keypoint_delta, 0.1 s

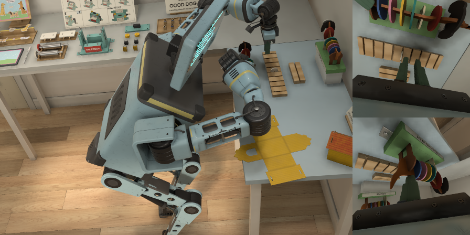R 181 1161 1406, 42 71 57, -80 0 60, 0. L 275 1145 1505, 1 100 0, 0 0 100, 15. Base. Camera 1268, -9 71 70, 99 12 0

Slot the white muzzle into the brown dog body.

R501502501498502498498502498 L532530481 B500500500
